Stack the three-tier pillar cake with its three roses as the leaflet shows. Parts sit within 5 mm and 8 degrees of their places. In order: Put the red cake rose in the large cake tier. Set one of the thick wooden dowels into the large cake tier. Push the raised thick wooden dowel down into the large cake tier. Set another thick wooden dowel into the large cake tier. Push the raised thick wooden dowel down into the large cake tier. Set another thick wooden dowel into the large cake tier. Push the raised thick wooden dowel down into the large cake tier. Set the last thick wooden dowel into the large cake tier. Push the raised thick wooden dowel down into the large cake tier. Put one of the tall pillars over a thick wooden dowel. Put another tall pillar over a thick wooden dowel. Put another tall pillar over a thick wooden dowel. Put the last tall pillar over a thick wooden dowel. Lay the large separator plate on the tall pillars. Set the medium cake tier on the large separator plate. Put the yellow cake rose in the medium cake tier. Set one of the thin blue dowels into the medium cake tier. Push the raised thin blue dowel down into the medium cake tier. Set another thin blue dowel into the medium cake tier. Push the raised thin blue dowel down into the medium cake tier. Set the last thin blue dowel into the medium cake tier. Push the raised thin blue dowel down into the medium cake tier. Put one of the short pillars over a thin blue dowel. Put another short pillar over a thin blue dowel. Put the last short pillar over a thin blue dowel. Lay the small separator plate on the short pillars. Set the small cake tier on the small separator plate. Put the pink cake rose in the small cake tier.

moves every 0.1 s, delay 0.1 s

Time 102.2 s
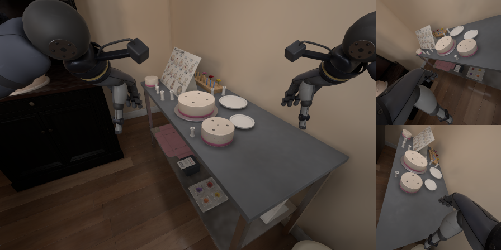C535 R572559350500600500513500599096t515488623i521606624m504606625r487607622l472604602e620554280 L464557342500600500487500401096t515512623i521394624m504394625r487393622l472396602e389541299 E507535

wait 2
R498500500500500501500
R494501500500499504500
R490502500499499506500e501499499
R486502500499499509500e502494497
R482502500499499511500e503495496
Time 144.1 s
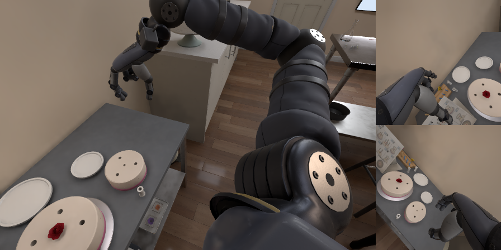C545 R466567344501600500400501508054t515512624i523581625m507581625r490541566l479539559e566542351 L385553261500600500576500435072t515512623i515395624m506457574r490460566l478461560e381538174 E450545

E546505
E580508
E611512
E635514
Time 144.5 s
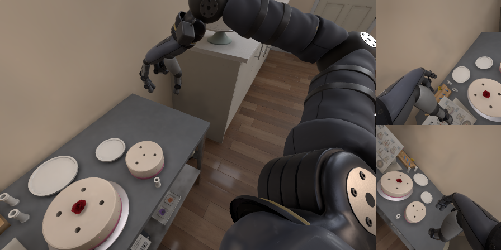C546 R491567349501600500404501529054t515512624i523581625m507581625r490541566l479539559e590541334 L394553285500600500561500421072t515512623i515395624m506457574r490460566l478461560e372537201 E462546

E650516
E655516
E648516
E631514
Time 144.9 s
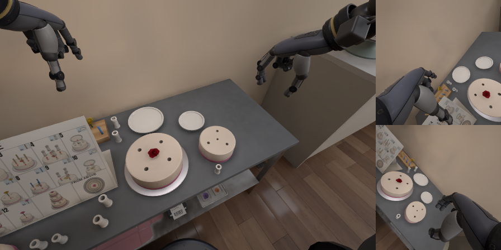C550 R563566332501600500440501580054t515512624i523581625m507581625r490541566l479539559e634540262 L447551338500600500502500400072t515512623i515395624m506457574r490460566l478461560e379536283 E498550

E604511
E570507
hold
hold
